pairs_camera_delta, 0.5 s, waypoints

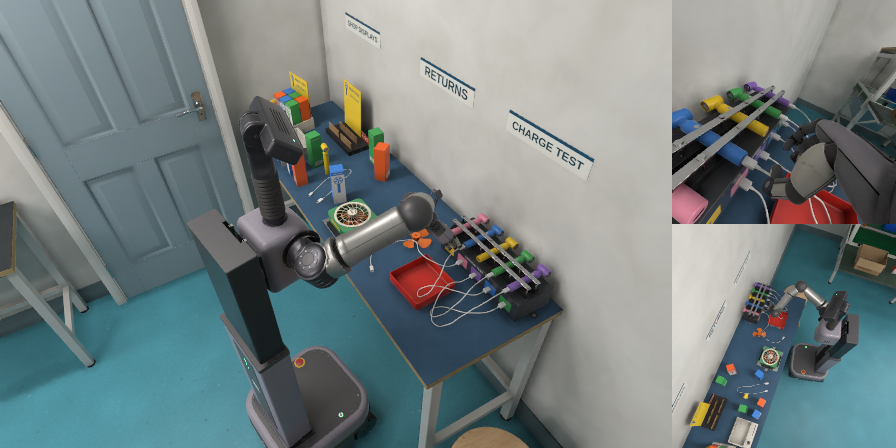R 384 61 1497, 53 44 72, 45 57 -69, 14, tips 14 21 90, 14 58 91, 6 36 62, -8 34 55. Base. Camera 1260, -9 -72 -69

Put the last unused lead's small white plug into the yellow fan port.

position x=-80 y=-7 z=-9 rotation rx=+3.8 ry=+24.3 rz=+22.2 thumb thumb_x=+0 thumb_y=+0 thumb_z=+0 index index_x=+0 index_y=+0 index_z=+0 middle middle_x=+0 middle_y=+0 middle_z=+0 ring ring_x=+0 ring_y=+0 ring_z=+0 | base forward=+0 left=+0 turn_left=+0.0
